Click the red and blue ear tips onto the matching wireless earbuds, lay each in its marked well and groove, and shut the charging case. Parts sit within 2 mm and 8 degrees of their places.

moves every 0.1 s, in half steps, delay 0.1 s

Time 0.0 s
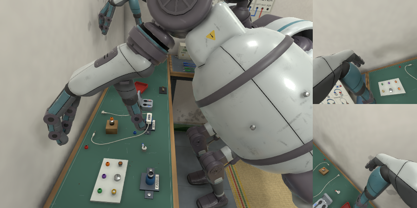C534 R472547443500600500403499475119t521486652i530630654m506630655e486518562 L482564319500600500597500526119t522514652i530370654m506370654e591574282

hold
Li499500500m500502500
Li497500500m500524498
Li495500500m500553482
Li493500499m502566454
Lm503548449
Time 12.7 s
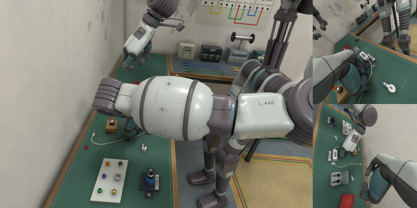C534 R486577429491592538432522430013t524535633i526582635m508555593e489474531 L491624382500600503474503404000t524453634i527430635m509446593e582548322

Lt500501499i500501500
Lt500499498i500502499m500500498
L500502498t501497497i501503498m500501496
L500500498t501496499i501504499
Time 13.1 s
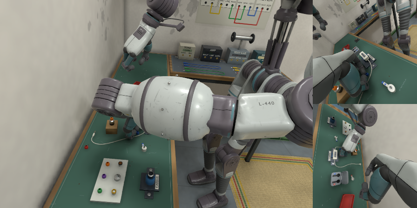C534 R486577429491592538432522430013t524535633i526582635m508555593e489474531 L491624381500600503474503404000t524452632i528432634m509446591e582548322

Lm500500496
L500498500t500498500m500500496
Lt500497499i500502499m500500496
Lm500500496
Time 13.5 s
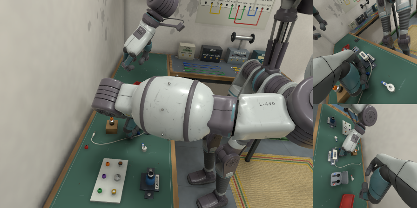C534 R486577429491592538432522430013t524535633i526582635m508555593e489474531 L491623381500600503474503404000t524451632i528434635m509446586e582547322

hold
L498494500t501500500i500500499m500500501
L498484502500498500500t500501500i500498500m500501504
L497472508502492500500t500506501i499493501m500500509
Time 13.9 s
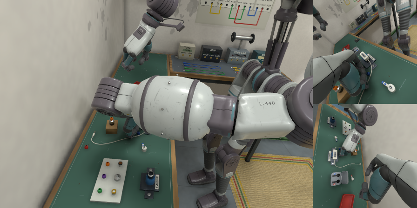C534 R486577429491592538432522430013t524535633i526582635m508555593e489474531 L491622381500600503474503403000t524451632i528433634m509447585e582547322

L498466514502484500500t500510502i499490501m500499507
L498468522502472500500t500512501i498489500
L499474526502460500500t500512500i499489500m500499502
L499482530504452500500t500511500i499489500
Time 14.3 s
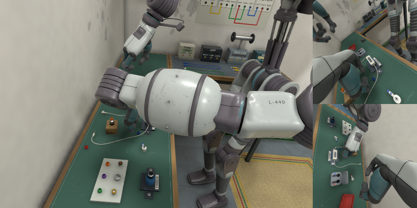C534 R486577429491592538432522430013t524535633i526582635m508555593e489474531 L490616386500600504493504400010t524463633i526420635m509446592e586547319

L499484530506448501500t500511500i499490500
L499488530506446501500i499493500e548506483
L499492530504446502500
L499496528504452502500
